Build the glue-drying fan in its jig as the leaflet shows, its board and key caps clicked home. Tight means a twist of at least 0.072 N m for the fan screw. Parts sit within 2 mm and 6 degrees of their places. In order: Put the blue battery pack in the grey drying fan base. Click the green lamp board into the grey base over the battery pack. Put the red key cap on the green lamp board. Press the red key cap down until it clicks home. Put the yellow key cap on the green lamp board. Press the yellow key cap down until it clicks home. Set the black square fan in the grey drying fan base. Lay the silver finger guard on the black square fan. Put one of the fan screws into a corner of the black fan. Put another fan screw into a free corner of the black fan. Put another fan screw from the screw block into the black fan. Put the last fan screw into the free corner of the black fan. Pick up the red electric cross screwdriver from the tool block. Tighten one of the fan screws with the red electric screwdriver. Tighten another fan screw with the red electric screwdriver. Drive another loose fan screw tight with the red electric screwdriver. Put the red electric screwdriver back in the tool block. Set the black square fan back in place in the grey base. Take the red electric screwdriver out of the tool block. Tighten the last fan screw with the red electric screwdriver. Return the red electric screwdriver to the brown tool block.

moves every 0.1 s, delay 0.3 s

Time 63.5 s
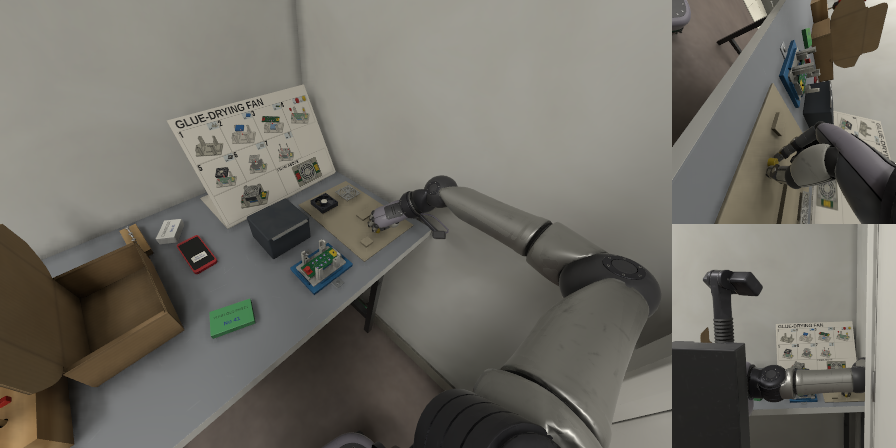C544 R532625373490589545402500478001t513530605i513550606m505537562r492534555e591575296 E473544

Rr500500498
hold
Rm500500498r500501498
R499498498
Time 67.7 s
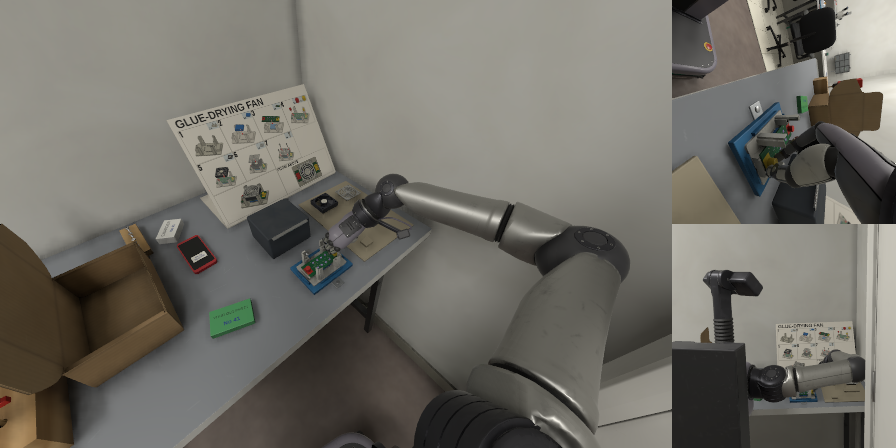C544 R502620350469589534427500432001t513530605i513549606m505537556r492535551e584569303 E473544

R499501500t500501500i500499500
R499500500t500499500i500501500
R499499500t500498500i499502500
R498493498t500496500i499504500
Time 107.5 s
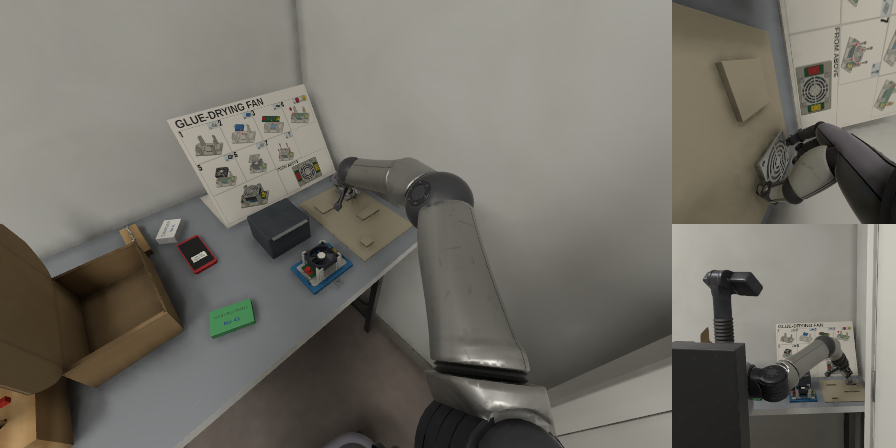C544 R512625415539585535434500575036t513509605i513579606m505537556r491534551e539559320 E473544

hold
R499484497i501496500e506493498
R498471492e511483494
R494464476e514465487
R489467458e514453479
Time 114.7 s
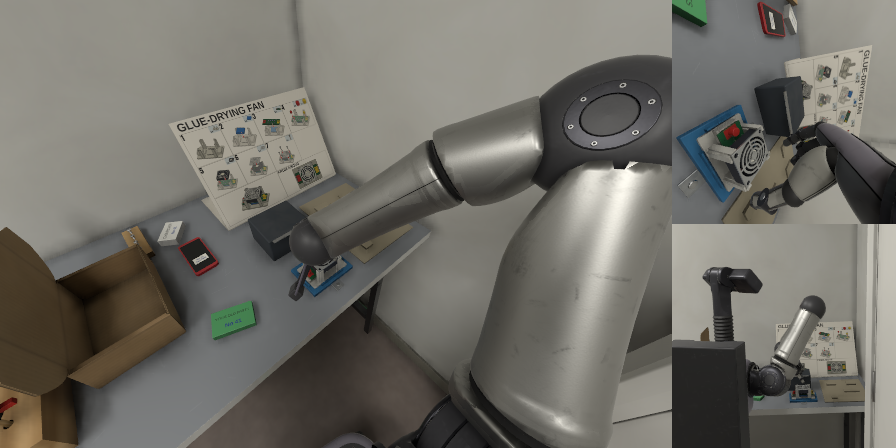C544 R495608342540585534432502574048t512498604i513581605m505537562r491534555e548521292 E473544

R499474500e500474500
R499475500e499474501
R499479500e498475504
R499487499e498483504
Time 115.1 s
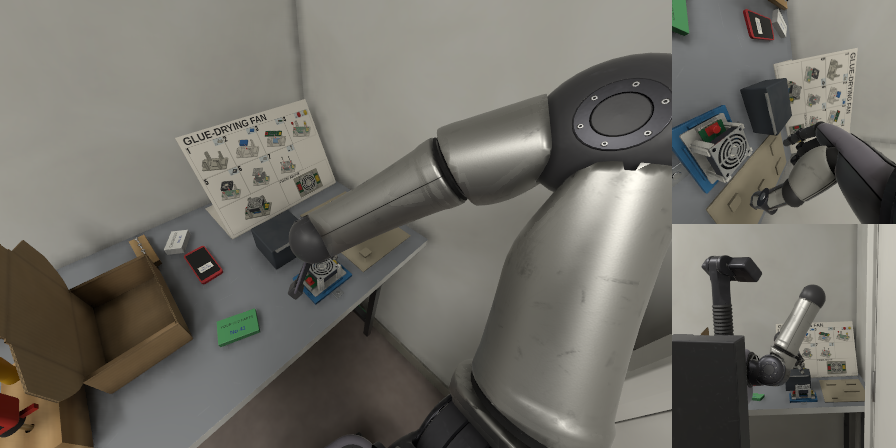C544 R495607342540585534432502574048t512498604i513581605m505537562r491534555e549520291 E473544

Re499491503
hold
hold
hold
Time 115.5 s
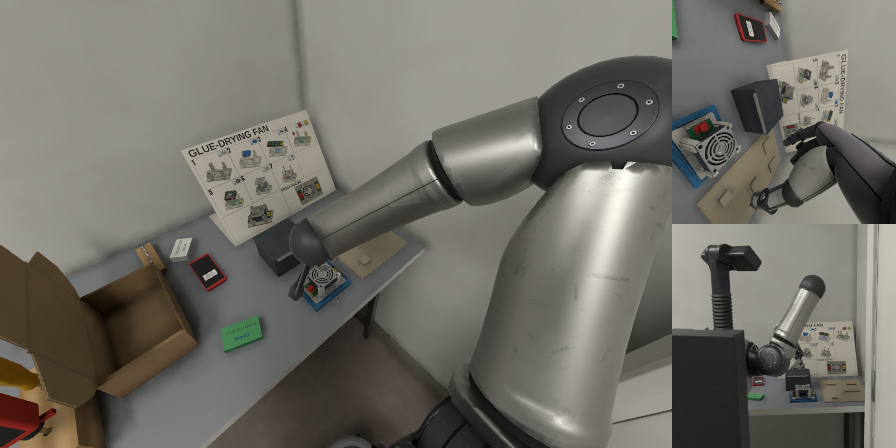C544 R495609342540585534433502574048t512498604i513581605m505537562r491534555e548521293 E473544

B501502501
B504511503
B509524505
B514537508
B518546511
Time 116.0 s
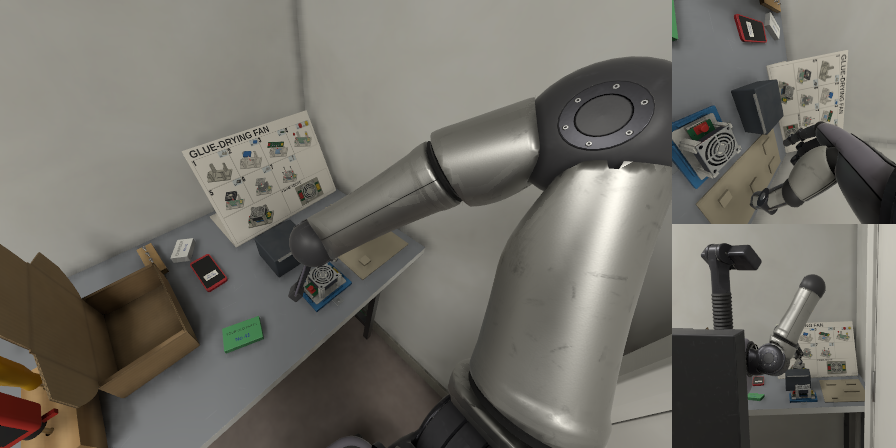C544 R494609342539585534432502574048t512498604i513581605m505537562r491534555e546521292 E473544

B520553513
B521556513
B521556513
B519552513
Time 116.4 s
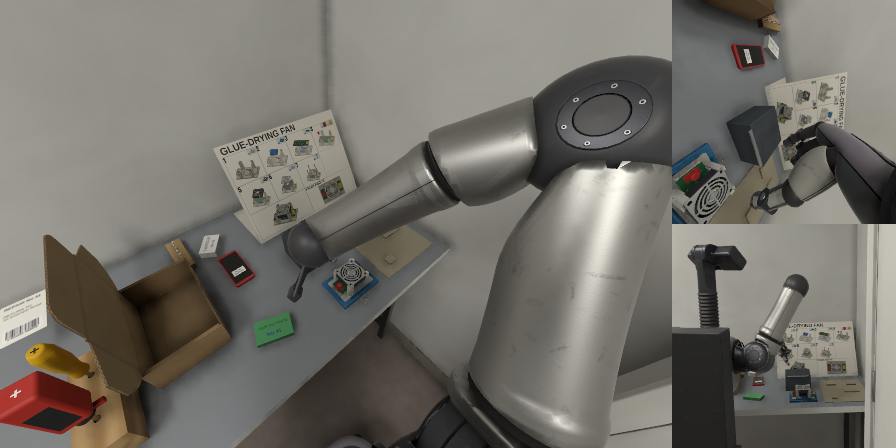C544 R494609342540585534432502574048t512498604i513581605m505537562r491534555e547521292 E473544

B517546511
B513536508
B509523505
B504510503
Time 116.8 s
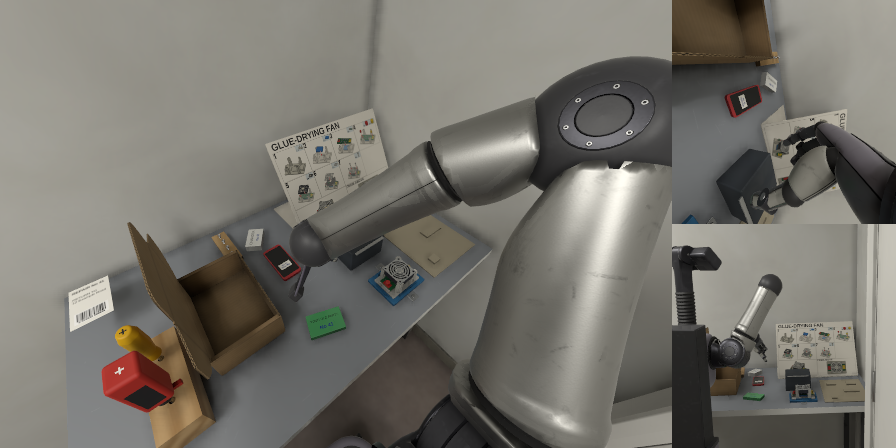C544 R495609342540585534433502574048t512498604i513581605m505537562r491534555e549521293 E473544

R504499500
hold
hold
hold
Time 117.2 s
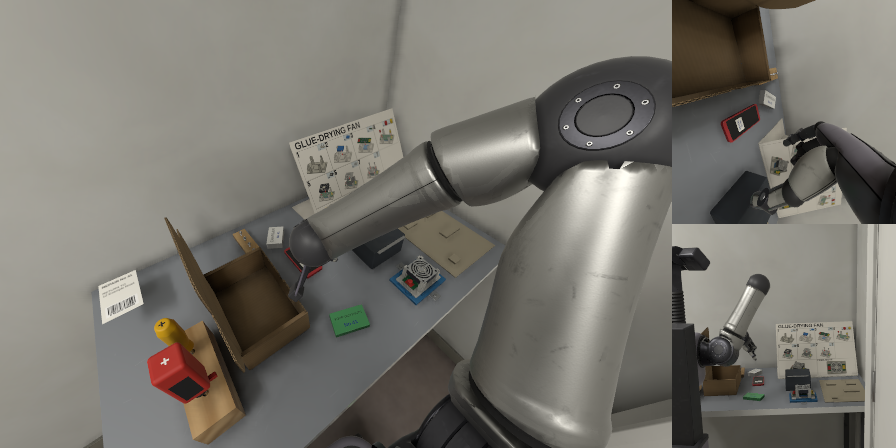C544 R495609342540585534433502574048t512498604i513581605m505537562r491534555e548521292 E473544

hold
hold
hold
R488503506497497502500t500509500i500493500
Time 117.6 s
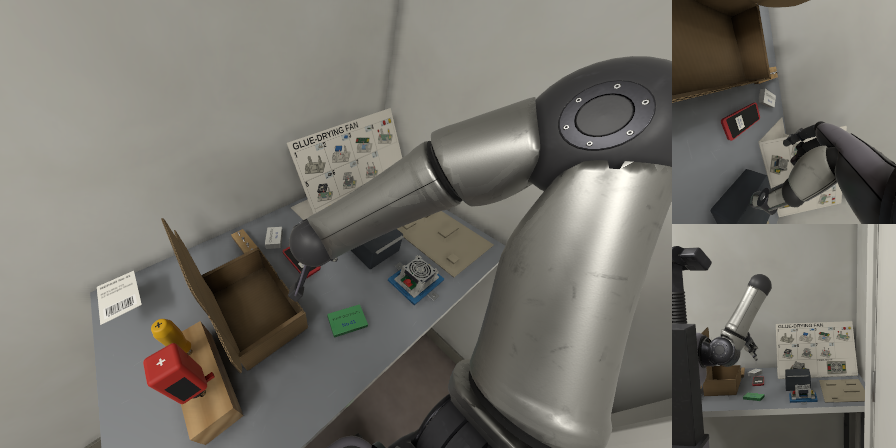C544 R495609342540585534433502574048t512498604i513581605m505537562r491534555e548521292 E473544

R475507513494495505500t500513500i500488500
R462514521491492507500t500513500i500489500
R453519526489490509500t500511500i500489500
R448522529487488510500t500510500i500488500
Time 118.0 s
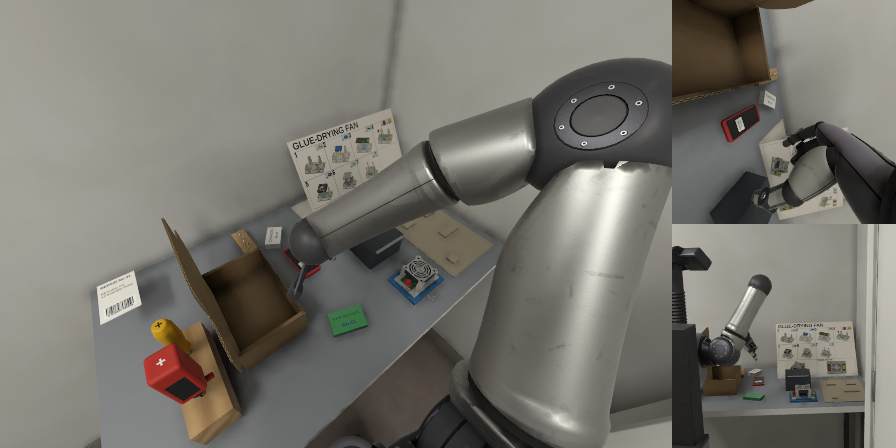C544 R491610344537587533431503572037t512505604i513574606m505537562r491534555e546522295 E473544

R446523530487488511500t500509500i500488500
R446523531487487511500t500508500i500494500e478539534
R446523531487487512500t500498500e482549536
R446523531487487512500t501503499i501493498m500500499r500500499e484560537
